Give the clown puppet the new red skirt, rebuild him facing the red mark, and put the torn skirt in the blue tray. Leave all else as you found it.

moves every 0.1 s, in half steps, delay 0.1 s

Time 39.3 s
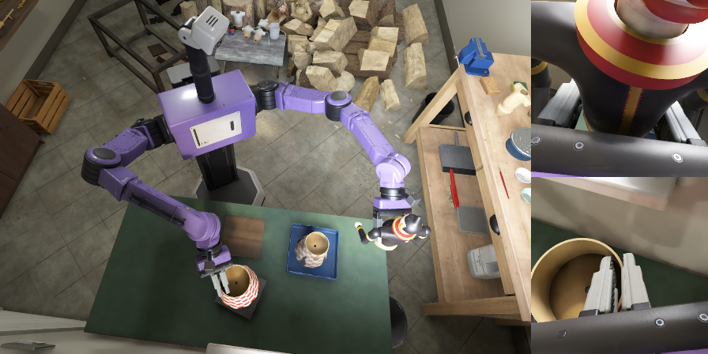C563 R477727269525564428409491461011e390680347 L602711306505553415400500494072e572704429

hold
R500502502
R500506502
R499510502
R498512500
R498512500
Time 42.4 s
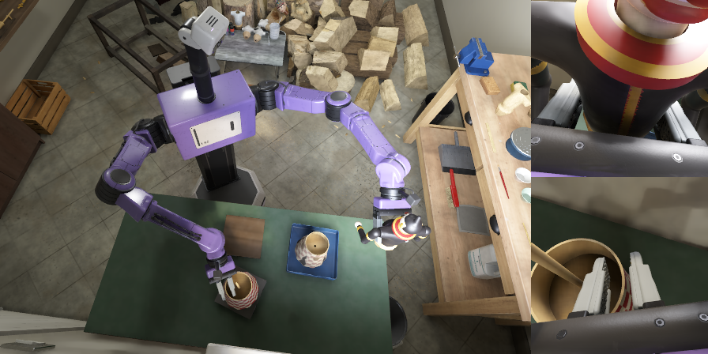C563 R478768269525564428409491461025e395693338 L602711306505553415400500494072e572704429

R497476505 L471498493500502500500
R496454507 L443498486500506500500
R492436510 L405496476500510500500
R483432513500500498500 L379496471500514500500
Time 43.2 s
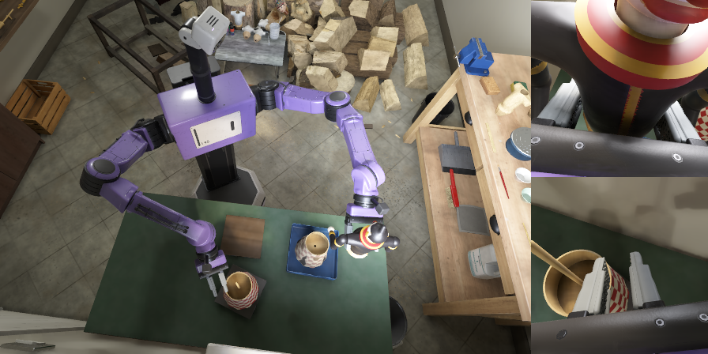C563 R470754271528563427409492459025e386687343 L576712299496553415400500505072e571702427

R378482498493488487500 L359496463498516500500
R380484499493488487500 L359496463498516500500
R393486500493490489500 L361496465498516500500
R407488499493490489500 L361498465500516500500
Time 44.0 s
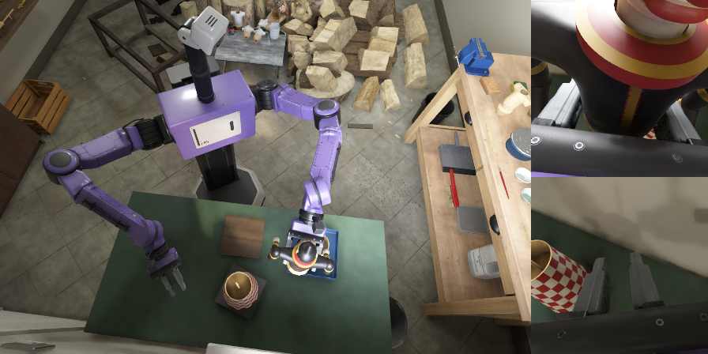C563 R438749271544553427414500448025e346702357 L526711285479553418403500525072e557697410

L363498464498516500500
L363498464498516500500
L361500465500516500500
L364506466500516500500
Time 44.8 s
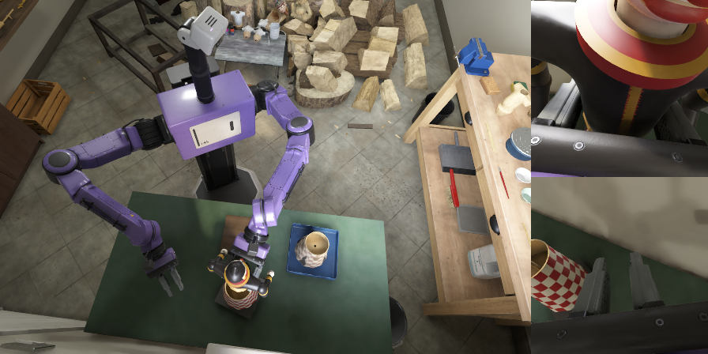C563 R437749270544553427414500448025e346702357 L485715274465553423409500541072e534700394

L494528500
L500512502
hold
hold
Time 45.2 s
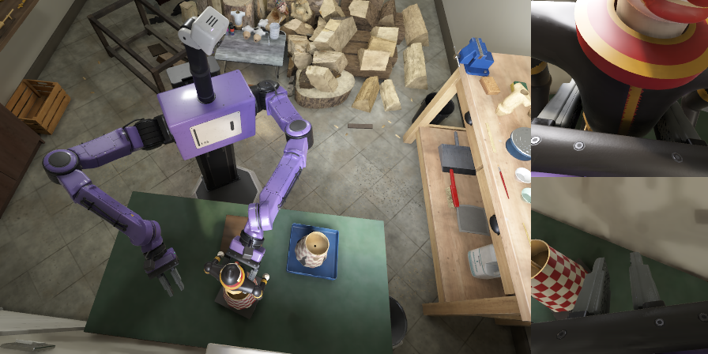C563 R438749271544553427414500448025e346702357 L484719274465553423409500541072e535701393

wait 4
R502498501 L502498501
hold
hold
R500500502
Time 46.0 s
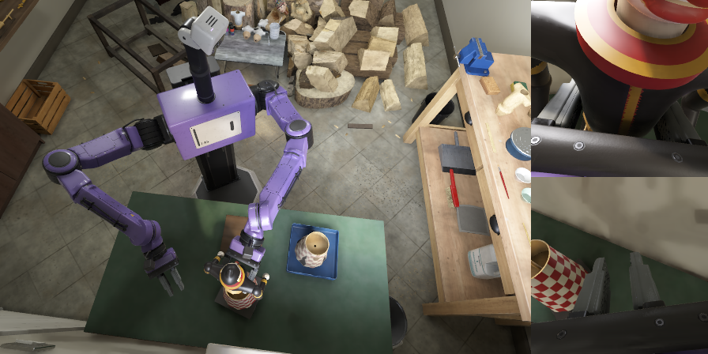C563 R438749271544553427414500448025e346702357 L484719274465553423409500541072e535701393

hold
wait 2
L501500504
L499502504
L499506504500502498500
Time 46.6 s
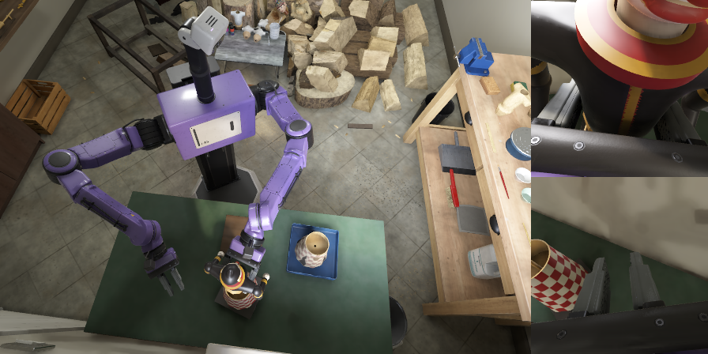C563 R438749271544553427414500448025e346702357 L484719274465553423409500541072e535701393

L497506505
L499508502
L499508502500500500500
L500508502
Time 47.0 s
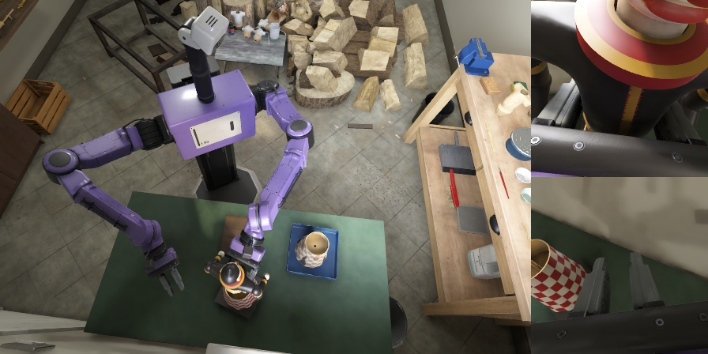C563 R438749271544553427414500448025e346702357 L484721274465553423409501542072e536702394

L500508502
hold
hold
hold
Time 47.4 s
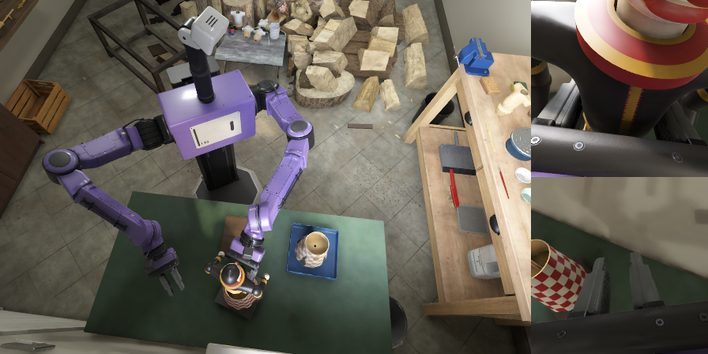C563 R438749271544553427414500448025e346702357 L484722274465553423409500542072e536702394

L500498502
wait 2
L500526502
L500558502
L500598502
L502618500
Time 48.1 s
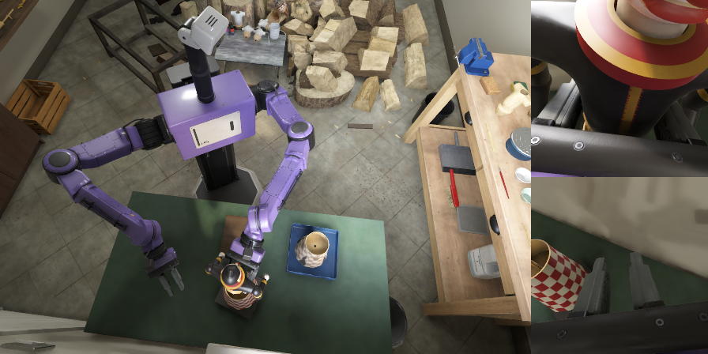C563 R438749271544553427414500448025e346702357 L484728274465553423409501541072e537704393

L500622502
L500614502
L499590502
L500568502
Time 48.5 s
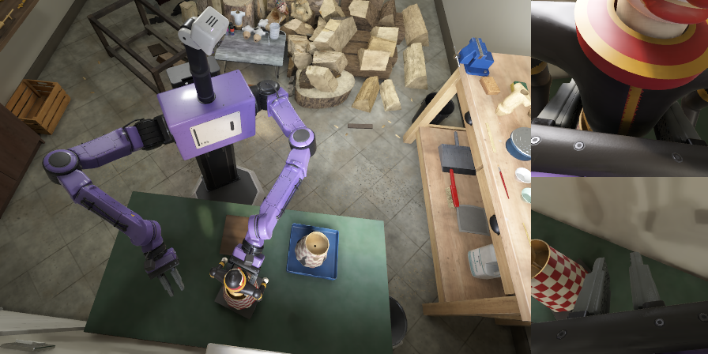C563 R438749271544553427414500448025e346702357 L484750274465553423409500541072e539713392

L499548502
L500538502
L499524502
hold
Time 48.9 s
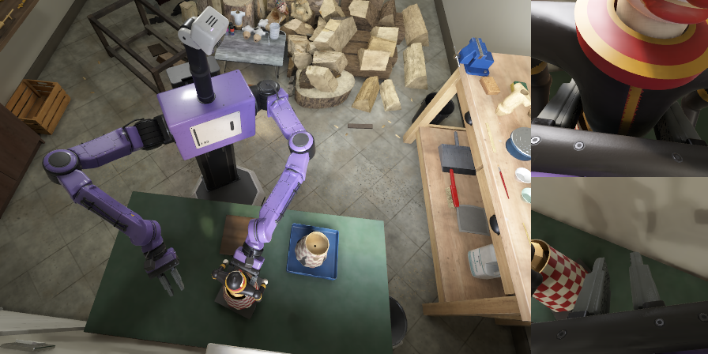C563 R438749271544553427414500448025e346702357 L484758274465553423409500541072e539717392

hold
hold
hold
L500500502500500500513
hold
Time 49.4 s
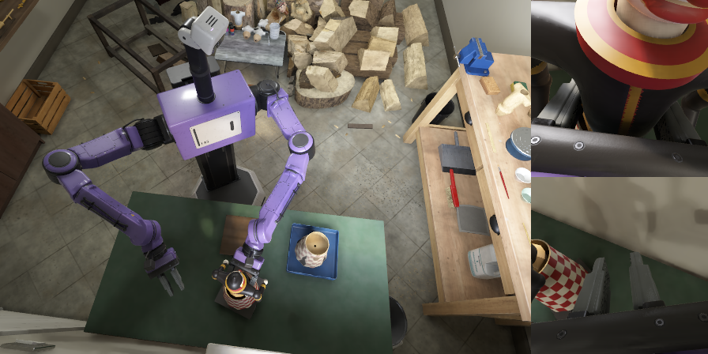C563 R438749271544553427414500448025e346702357 L484758274465553423409500541072e539717392

hold
L500500500
L500498502
L506490515
L515478533
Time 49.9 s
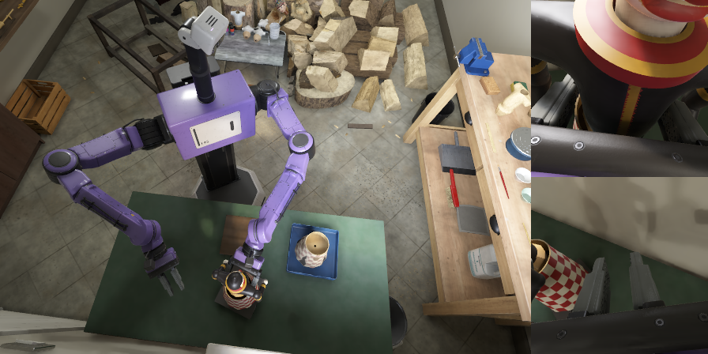C563 R438749271544553427414500448025e346702357 L484758274465553423409500541085e539717392

L523466550e548452533
L530458563e556450542
L533450572
L535446580
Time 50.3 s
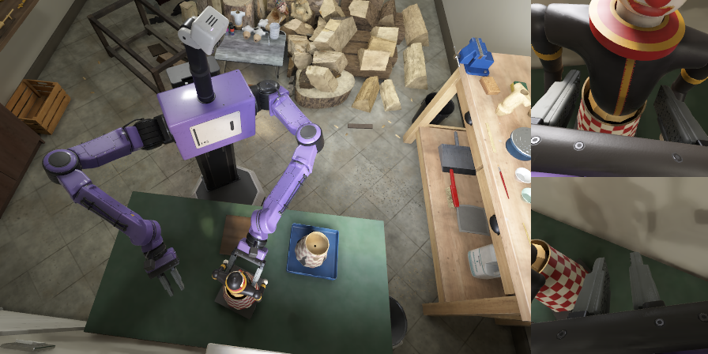C563 R438749271544553427414500448025e346702357 L488751284465553423409500541085e549709399

L534446578
L530452571
L524464554
L516476537
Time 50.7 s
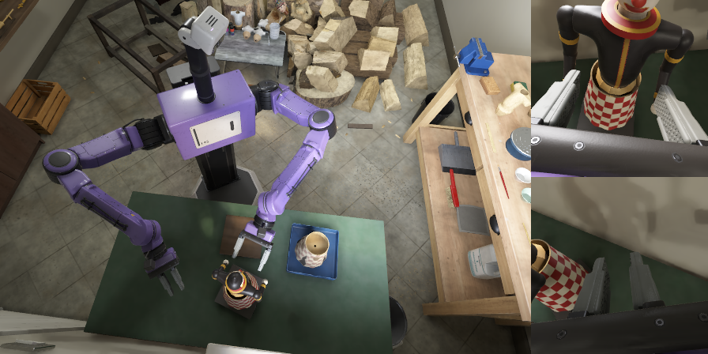C563 R438749271544553427414500448025e346702357 L494743296465553422409500541085e558703409

L509486520
hold
hold
hold
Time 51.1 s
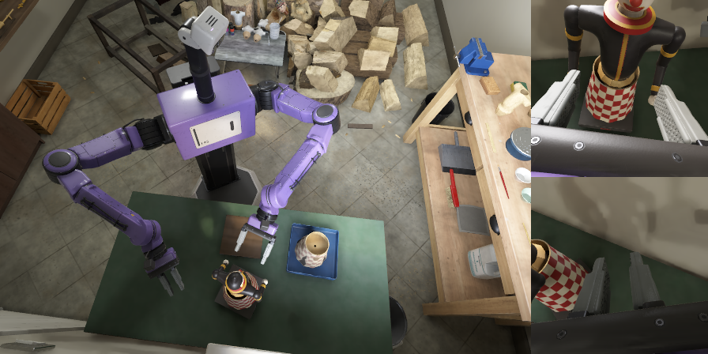C563 R438749271544553427414500448025e346702357 L495741298465553423409500541085e560702411

hold
hold
hold
hold
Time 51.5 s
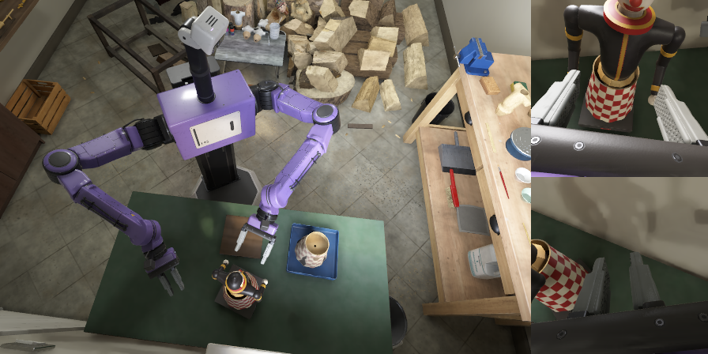C563 R438749271544553427414500448025e346702357 L495741299465553423409500541085e560702411

hold
hold
hold
hold
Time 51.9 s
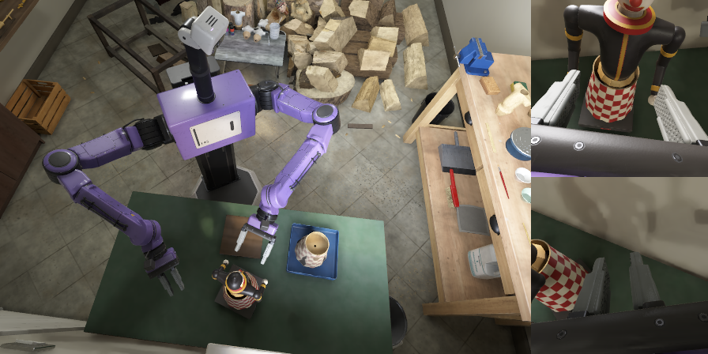C563 R438749271544553427414500448025e346702357 L495741298465553423409500541085e560702411

done
